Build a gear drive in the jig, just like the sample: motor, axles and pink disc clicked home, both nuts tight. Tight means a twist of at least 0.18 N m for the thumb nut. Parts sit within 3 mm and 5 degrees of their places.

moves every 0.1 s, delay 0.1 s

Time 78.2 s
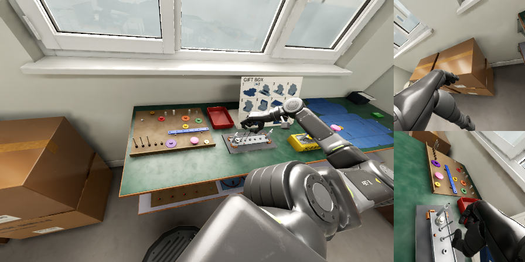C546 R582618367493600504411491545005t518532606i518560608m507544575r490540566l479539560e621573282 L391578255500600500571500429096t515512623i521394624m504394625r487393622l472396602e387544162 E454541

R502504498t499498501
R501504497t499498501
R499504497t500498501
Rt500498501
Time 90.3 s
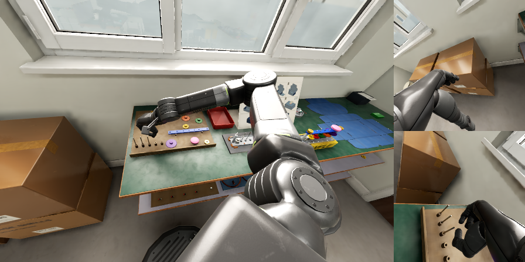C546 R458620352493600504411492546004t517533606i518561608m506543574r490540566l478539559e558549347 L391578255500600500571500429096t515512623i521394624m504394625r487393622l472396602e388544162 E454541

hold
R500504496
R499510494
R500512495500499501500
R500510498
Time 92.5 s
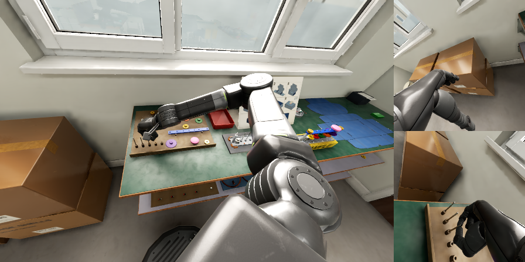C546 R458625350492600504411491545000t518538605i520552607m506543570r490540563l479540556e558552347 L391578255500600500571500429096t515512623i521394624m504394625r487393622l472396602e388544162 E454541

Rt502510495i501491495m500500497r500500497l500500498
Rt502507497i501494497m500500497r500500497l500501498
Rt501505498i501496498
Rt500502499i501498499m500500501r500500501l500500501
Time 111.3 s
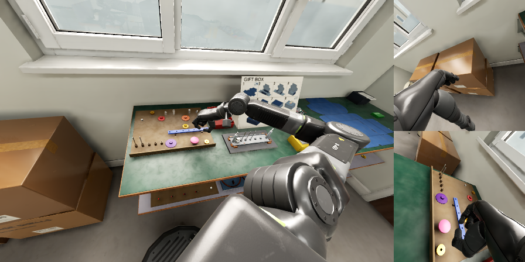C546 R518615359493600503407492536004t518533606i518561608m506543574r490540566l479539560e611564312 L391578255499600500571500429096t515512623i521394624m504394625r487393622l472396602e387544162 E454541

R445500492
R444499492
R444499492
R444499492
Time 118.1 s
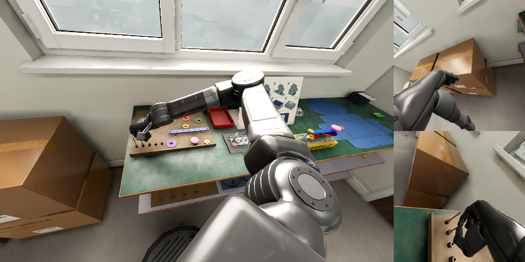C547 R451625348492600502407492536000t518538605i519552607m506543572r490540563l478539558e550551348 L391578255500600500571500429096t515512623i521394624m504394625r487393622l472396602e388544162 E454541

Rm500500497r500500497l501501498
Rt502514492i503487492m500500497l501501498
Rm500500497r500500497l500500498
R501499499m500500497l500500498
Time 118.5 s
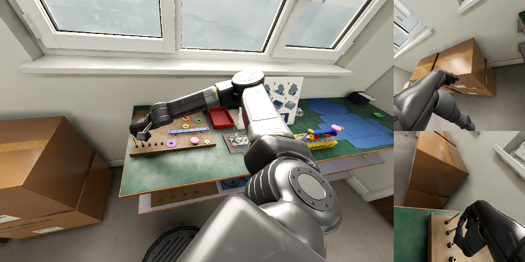C546 R451625348492600502407492536000t518538606i519552607m507543568r490540560l479540555e550551348 L391578255500600500571500429096t515512623i521394624m504394625r487393622l472396602e388544162 E454541

Rm500500497r500501497l500500498
R501498499m500500497l500501498
R501495499
R501490499m500501498r499501499l500501499
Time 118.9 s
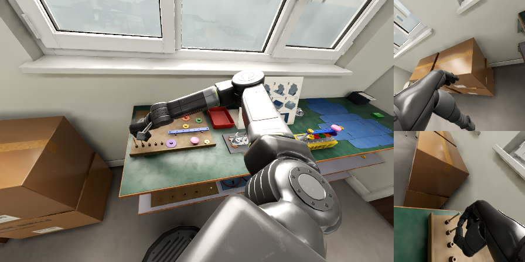C547 R451625347492600502407492536000t518538606i519552608m507544564r491541557l479541552e551551348 L391578255500600500571500429096t515512623i521394624m504394625r487393622l472396602e388544161 E454541

R500482499
R503478500501501500500
R517473503r500501499l500501499
R534471505e538486493
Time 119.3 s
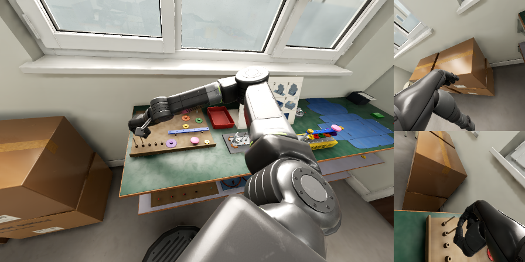C546 R452618348492600503407492536000t518538606i519552608m507544563r490542557l478541552e552548348 L391578255500600500571500429096t515512623i521394624m504394625r487393622l472396602e388544162 E454541

R548476507
R554485507
R558491507
R558493508
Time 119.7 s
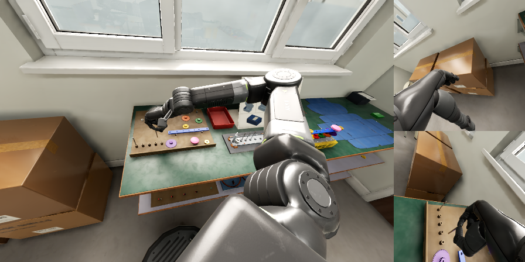C546 R472610351492600503407491536000t518538606i519552608m507544563r490542556l478542551e572546343 L391578255500600500571500429096t515512623i521394624m504394625r487393622l472396602e388544162 E454541

R557493508
R558493508
R558492507
R558493507e543525456
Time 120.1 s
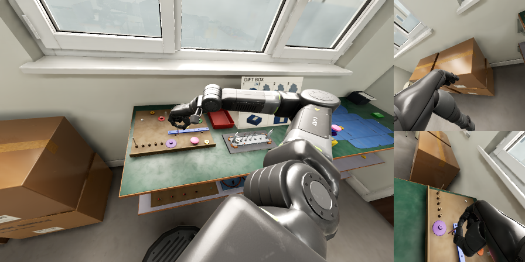C546 R496607354492600503407491536000t518538606i519552608m507544563r490542556l478542551e596552330 L391578255500600500571500429096t515512623i521394624m504394625r487393622l472396602e388544162 E454541

R557493508e536526456
R557493509e531524456
R557492509e525520458
R557493508e519520461
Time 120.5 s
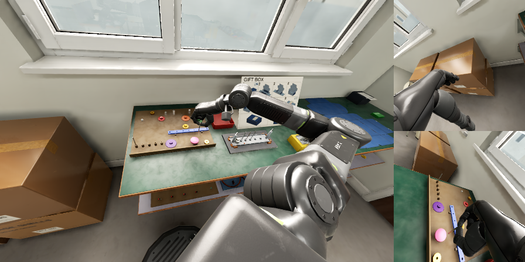C546 R520604357491600504407491536000t518538606i519552608m507544563r490542556l478542551e612563311 L391578255500600500571500429096t515512623i521394624m504394625r487393622l472396602e387544162 E454541

R557493508
R558492509
R559493509e508512473
R557493509
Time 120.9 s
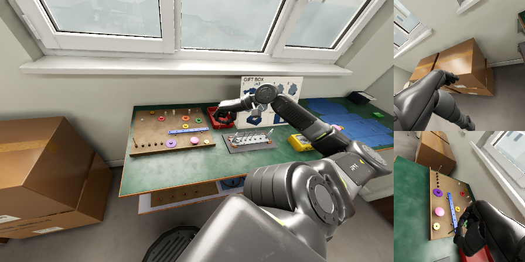C546 R541601360491600503407491536000t518538606i519552608m507544563r490542556l478542551e618570295 L391578255500600500571500429096t515512623i521394624m504394625r487393622l472396602e387544162 E454541

R558492509
R557492509500500499500
R557492509e501503493
R557493509
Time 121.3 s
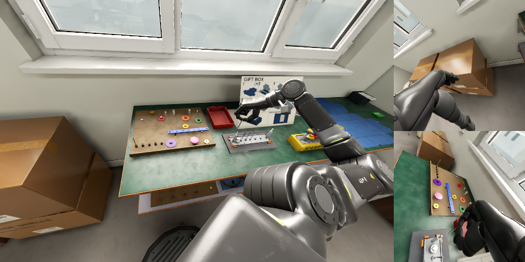C546 R568598364491600504407490536000t518538606i519552608m507544563r490542556l478542551e620573287 L391578255500600500571500429096t515512623i521394624m504394625r487393622l472396602e387544162 E454541

R558496509
R555503508
R546518507
R536533506
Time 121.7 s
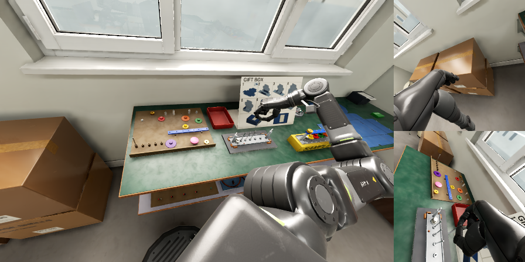C546 R592599367491600504407490536000t518538606i519552608m507544563r490542556l478542551e620573286 L391578255500600500571500429096t515512623i521394624m504394625r487393622l472396602e387544162 E454541

R521538504e497511500
R510535502
R502522500
R499509500
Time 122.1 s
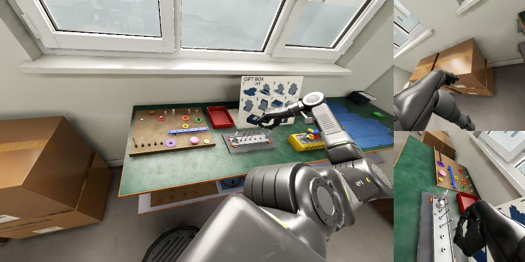C547 R600612368491600503407491536000t518538606i519552608m507544563r490542556l478542551e619576286 L391577255499600500571500429096t515512623i521394624m504394625r487393622l472396602e387544162 E454541

R499502500
hold
hold
hold
hold
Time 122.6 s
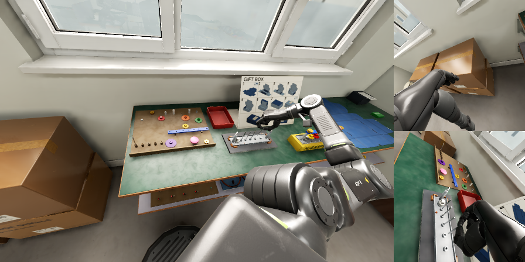C547 R600615368492600504407491536000t518538606i519552608m507544563r490542556l478542551e619577286 L391577255499600500571500429096t515512623i521394624m504394625r487393622l472396602e387544162 E454541

hold
R498498499
R497498499
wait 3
R499500500
R499502501498500501500
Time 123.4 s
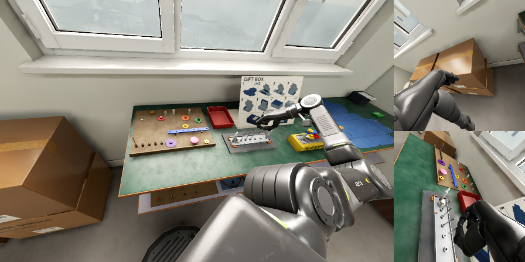C547 R600615368492600504407491536000t518538606i519552608m507544563r490542556l478542551e619577285 L391577255499600500571500429096t515512623i521394624m504394625r487393622l472396602e387544162 E454541

R500504502497500501500
R500504502497500501500
R500504502497499501500
R500504502497499501500
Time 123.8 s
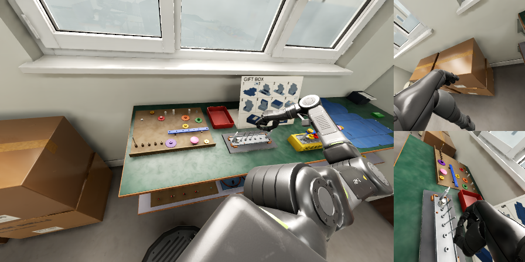C547 R600616368491600501407491536000t518538606i519552608m507544563r490542556l478542551e619577287 L391577255499600500571500429096t515512623i521394624m504394625r487393622l472396602e387544162 E454541

R499504502497500501500
R499504501
R499504500
R499504499
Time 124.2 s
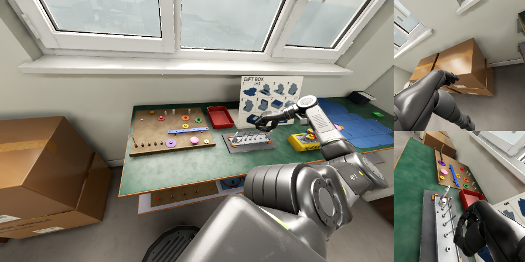C547 R600619369489599496407491536000t518538606i519552608m507544563r490542556l478542551e618576290 L391577255499600500571500429096t515512623i521394624m504394625r487393622l472396602e387544162 E454541

R499503499
hold
R499500500
hold
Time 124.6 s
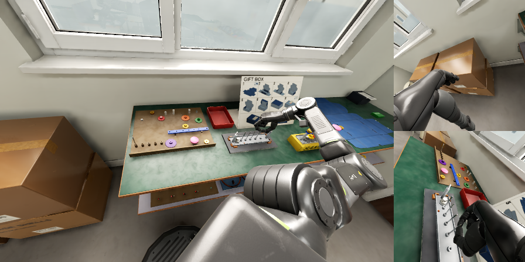C547 R600620369489599496407491536000t518538606i519552608m507544563r490542556l478542551e618577290 L391577255499600500571500429096t515512623i521394624m504394625r487393622l472396602e387544162 E454541

hold
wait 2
R499500501
R500502501
R499504501
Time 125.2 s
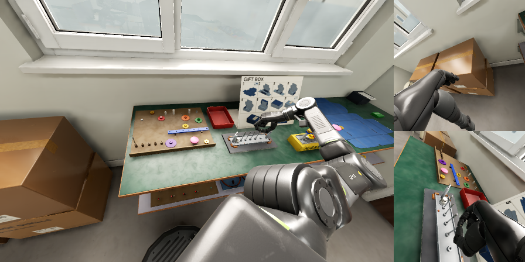C547 R600621369489599496407491536000t518538606i519552608m507544563r490542556l478542551e618577290 L391577255499600500571500429096t515512623i521394624m504394625r487393622l472396602e387544162 E454541

R499506500
R499507500
R500508499
hold
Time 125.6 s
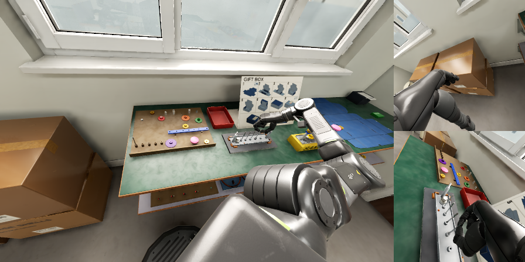C546 R600622370489599497407491536000t518539605i519552608m507544563r490542556l478542551e618577291 L391578255499600500571500429096t515512623i521394624m504394625r487393622l472396602e387544162 E454541

hold
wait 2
R499499500
hold
hold
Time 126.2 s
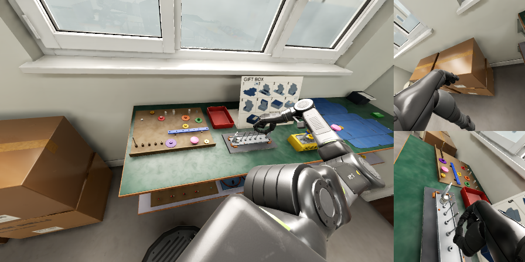C546 R600623369489599496407491536000t518539605i519552608m507544563r490542556l478542551e618577291 L391578255500600500571500429096t515512623i521394624m504394625r487393622l472396602e387544162 E454541

hold
R499500500t501512493i502488492r500501500
Rt500505497i501495497
Rt500499500i499500500r500499500
Ri500501500r500499500
Rt500498500i500502500
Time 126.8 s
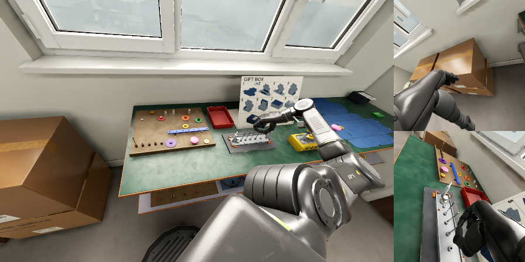C546 R600623370489599496407491536000t518538605i519553608m507544563r490542556l478542551e618577291 L391577255499600500571500429096t515512623i521394624m504394625r487393622l472396602e387544162 E454541

Rt500498500i500503500
Rt500495502i499505500m500500501
Rt500495501i499506500m500499505r500498503l500499501
Rt500498501m500498507r500499506l501498505
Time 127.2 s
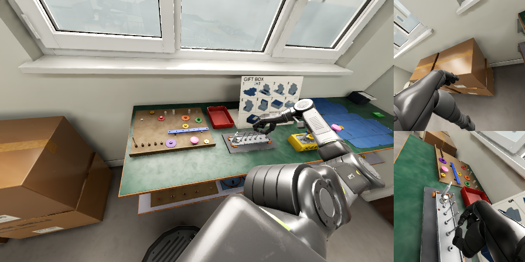C547 R600623369489599496407491536002t518534606i519557608m507544563r490542556l478542551e618577290 L391577255499600500571500429096t515512623i521394624m504394625r487393622l472396602e387544162 E454541

Rm500499507r500499505l501498506
R499498500m500500506
R500489499m500501504r500500502l500500503
R499478499m500500502r500500502l500500502
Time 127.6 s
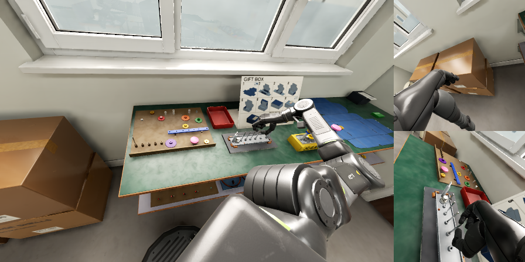C547 R600623369489599496407491536004t518533607i518561608m507543572r490540562l479540557e618577290 L391577255499600500571500429096t515512623i521394624m504394625r487393622l472396602e387544162 E454541

R486472497m500500502r500500502
R469471496r500500502
R455479494r500500502l500499501
R446489493r500500502
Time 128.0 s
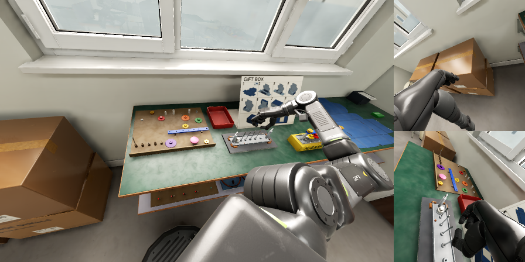C547 R594613368489599496407491536004t518533607i518561608m507543574r490540564l479540558e619575289 L391577255499600500571500429096t515512623i521394624m504394625r487393622l472396602e387544162 E454541

R442498491501500500500e499506497
R442501491
R441501492
R442501492501500500500
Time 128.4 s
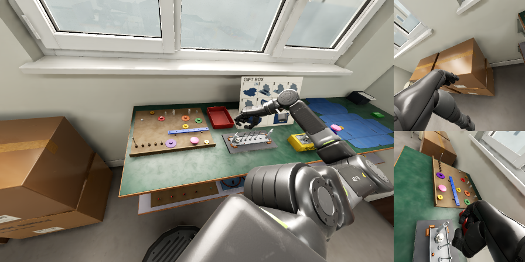C546 R568611365490599497407492536004t518533607i518561608m507543574r490540566l478539559e619576288 L391578255499600500571500429096t515512623i521394624m504394625r487393622l472396602e387544162 E454541

R441501492e497496514
R443501492e495494519
R442501492501500500500e492492525
R443500492e491488528
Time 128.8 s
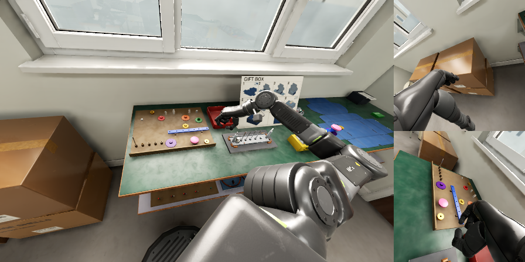C547 R544612362490600498407492536004t518533607i518561608m507543574r490540566l478539559e618573294 L391577255499600500571500429096t515512623i521394624m504394625r487393622l472396602e387544162 E454541

R443501492e488486532
R442501492501500500500
R442500492502500500500
R443501492
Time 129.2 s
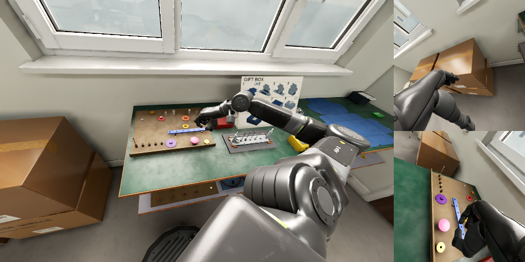C546 R520613359491600499407492536004t518533607i518561608m507543574r490540566l478539559e613567308 L391578255499600500571500429096t515512623i521394624m504394625r487393622l472396602e387544162 E454541

R443501492
R443501492501500500500
R443501492502500500500
R443501492e450480537
